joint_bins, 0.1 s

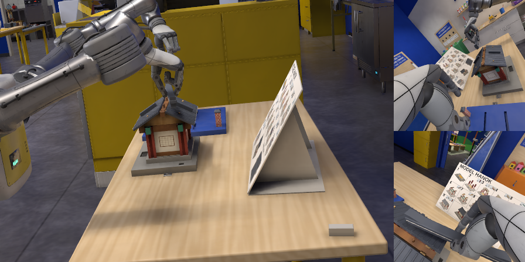R joints 107 33 -73 118 70 -83 113, 541 147 221, -2 25 -97, 100 4 0, 6, tips 16 34 134, 18 64 135, 7 49 68, -11 46 60. L joints 65 95 -44 56 144 -99 -70, 529 629 238, 12 -25 -96, -41 87 -27, 28, tips 14 -20 134, 16 -82 135, 7 -47 80, -11 -43 71. Torso joints 525. Base. Camera 600 -1398 536, 0 96 -27, 99 -3 -11

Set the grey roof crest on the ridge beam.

133 115 128 117 128 124 134 0 128 128 128 128 128 128 128 128 128 128 128 128 128 128 128 128 128 128 128 69 128 128 128 128 128 128 128 128 128 128 128 128 128 128 128 128
